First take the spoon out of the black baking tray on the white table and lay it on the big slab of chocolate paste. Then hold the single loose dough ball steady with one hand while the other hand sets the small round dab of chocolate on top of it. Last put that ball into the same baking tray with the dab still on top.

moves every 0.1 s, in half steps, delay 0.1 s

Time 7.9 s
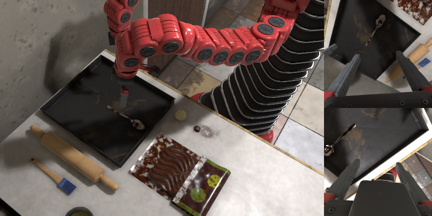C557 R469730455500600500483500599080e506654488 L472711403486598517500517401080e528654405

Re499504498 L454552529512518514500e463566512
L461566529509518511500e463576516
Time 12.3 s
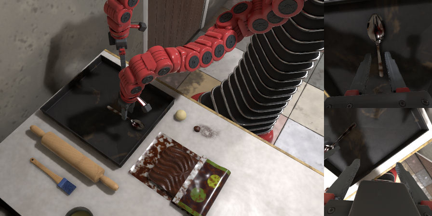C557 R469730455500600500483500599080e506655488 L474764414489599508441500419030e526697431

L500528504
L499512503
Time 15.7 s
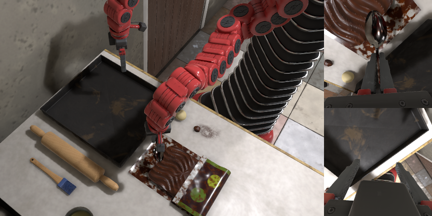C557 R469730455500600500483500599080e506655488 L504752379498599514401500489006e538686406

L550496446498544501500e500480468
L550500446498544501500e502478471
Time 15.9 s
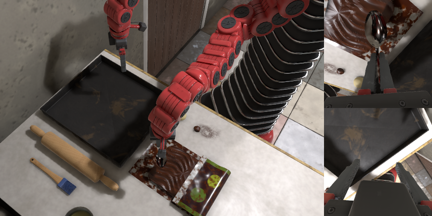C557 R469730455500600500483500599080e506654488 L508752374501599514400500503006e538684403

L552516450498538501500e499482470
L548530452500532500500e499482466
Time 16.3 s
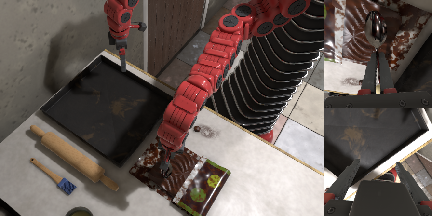C557 R469730455500600500483500599080e506655488 L517756365504599515403500525006e538681397

L512540489e500508488
L507532496e500518493
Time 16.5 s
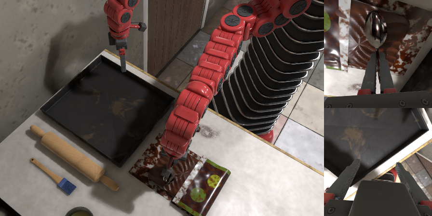C557 R469730455500600500483500599080e506655488 L519760363504599515404500528006e539681395

L503516501e501512497
L502506503498500501518
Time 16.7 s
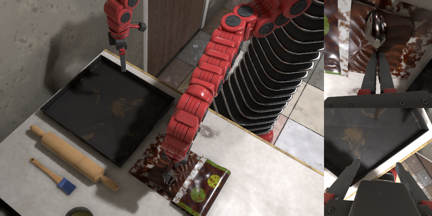C557 R469730455500600500483500599080e506655488 L519763362504599514404500527006e539682395

hold
hold
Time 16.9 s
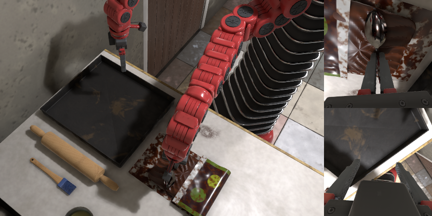C557 R469730455500600500483500599080e506655488 L519764362504599514404500527008e539682395

hold
hold
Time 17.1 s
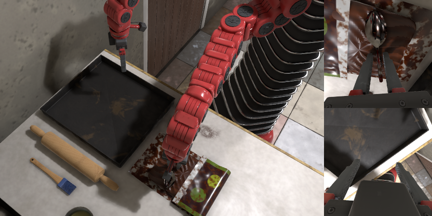C557 R469730455500600500483500599080e506655488 L519764362504599514404500528024e539683395

hold
hold
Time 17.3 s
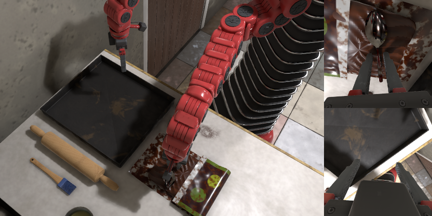C557 R469730455500600500483500599080e506655488 L519764362504599513404500527024e539683395

hold
L499496503
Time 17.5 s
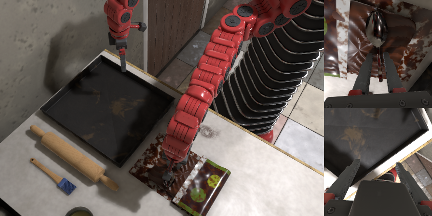C557 R469730455500600500483500598080e506655488 L519764362504599513404500527024e539683395

hold
hold
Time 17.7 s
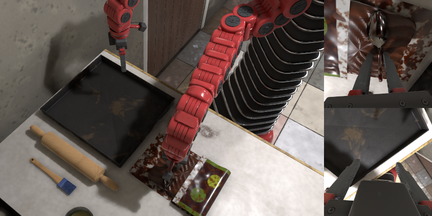C557 R469730455500600500483500599080e506655488 L519764362504599513404500527024e539682395

hold
hold
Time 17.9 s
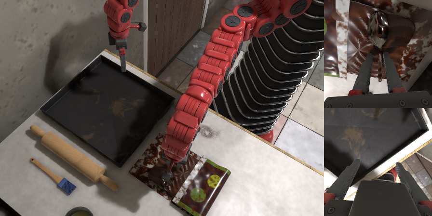C557 R469730455500600500483500599080e506655488 L519764362504599513404500527024e539682395

R505494504 L502494503
R505484504e499490498 L502484503e496490498
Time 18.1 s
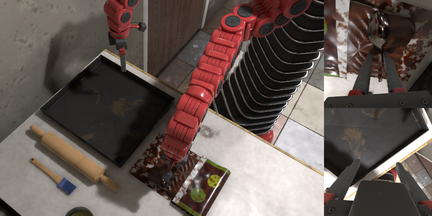C557 R469729455500600500483500599080e506655488 L519764362504599513404500527024e539682395

R503470505e499476498 L502470503e498472497
R503454505e499460498 L502452503e498454497
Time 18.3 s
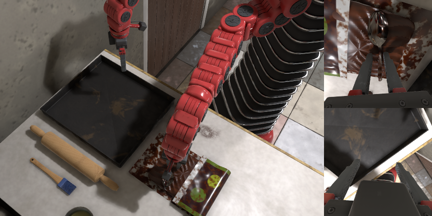C557 R469727455500600500483500599080e506652488 L519762362504599513404500527024e539681395

R505440504e499450498 L504438502e498444497
R505430504e501442497 L504428502e497438499
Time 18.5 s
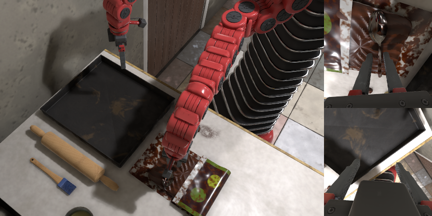C557 R469723455500600500483500599080e506647488 L519757362504599514404500527024e539676395

R505436504e501448497 L502436503e497446499
R505444504e501456497 L502444503e496452498
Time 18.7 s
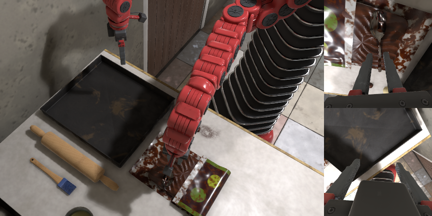C557 R469716455500600500483500599080e506642488 L519751362504599513404500527024e539670396

R505454504e501464497 L502454503e498458497
R504460502e501468497 L501458502e499462494
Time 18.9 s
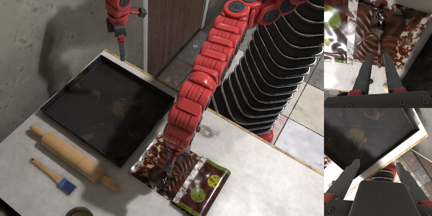C557 R469712455500600500483500599080e506638488 L519747362504599513404500527024e539666396

R505454504e499462498 L502452503e498458497
R505448504e499458498 L502446503e498452497
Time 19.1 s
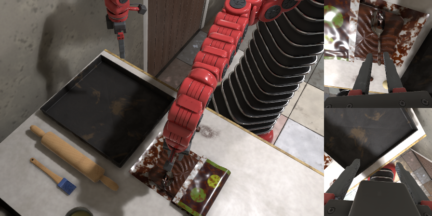C557 R469709455500600500483500599080e506634488 L518743362504599514404500527024e539663396

R505442504e499452498 L504440502e498446497
R505448504e499454498 L504446502e497448495
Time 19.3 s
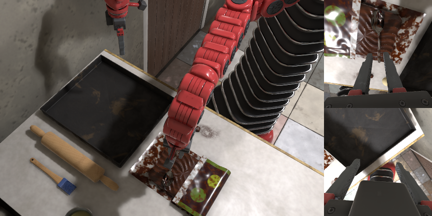C557 R469704455500600500483500599080e506630488 L519738362504599513404500527024e539658396

R505458504e499462498 L504458502e497456495
Re499478498 L502476503e498472497
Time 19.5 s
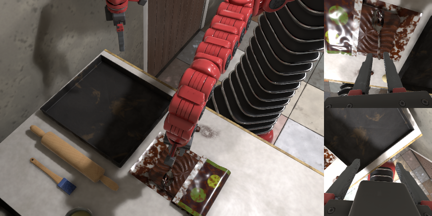C557 R469700455500600500483500598080e506625488 L519734362504599513404500527024e539653396

hold
hold
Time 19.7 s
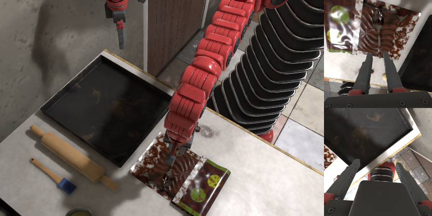C557 R469699455500600501483500599080e506624488 L519733362504599514404500527024e539652395

hold
hold
